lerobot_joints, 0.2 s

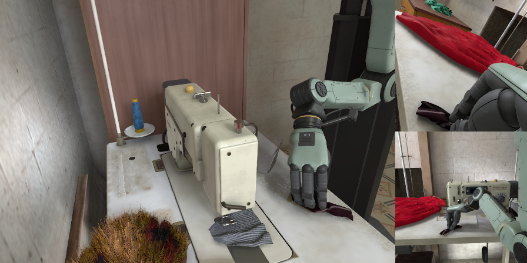R joints 31 -16 119 34 -67 -32, 472 -70 22, 18 20 -96, 98 2 19, 0, tips 18 44 149, 28 59 150, 5 60 149, -16 58 146. Torso joints 623. Camera 1022 -60 449, -78 -44 -44, -47 88 -5
{"j1.pos": 30.5, "j2.pos": -15.5, "j3.pos": 118.7, "j4.pos": 34.3, "j5.pos": -67.4, "j6.pos": -32.0, "grip.pos": 0, "thumb_x.pos": 18.1, "thumb_y.pos": 44.3, "thumb_z.pos": 149.5, "index_x.pos": 27.9, "index_y.pos": 58.7, "index_z.pos": 149.6, "middle_x.pos": 5.1, "middle_y.pos": 59.9, "middle_z.pos": 149.4, "ring_x.pos": -16.0, "ring_y.pos": 58.3, "ring_z.pos": 145.7, "t1.pos": 623.1}

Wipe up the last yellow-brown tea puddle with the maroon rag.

{"j1.pos": 29.1, "j2.pos": -15.2, "j3.pos": 118.3, "j4.pos": 33.7, "j5.pos": -66.6, "j6.pos": -30.9, "grip.pos": 0, "thumb_x.pos": 21.0, "thumb_y.pos": 60.3, "thumb_z.pos": 144.8, "index_x.pos": 26.8, "index_y.pos": 50.3, "index_z.pos": 146.2, "middle_x.pos": 5.3, "middle_y.pos": 57.3, "middle_z.pos": 148.4, "ring_x.pos": -16.0, "ring_y.pos": 58.3, "ring_z.pos": 145.7, "t1.pos": 623.0}
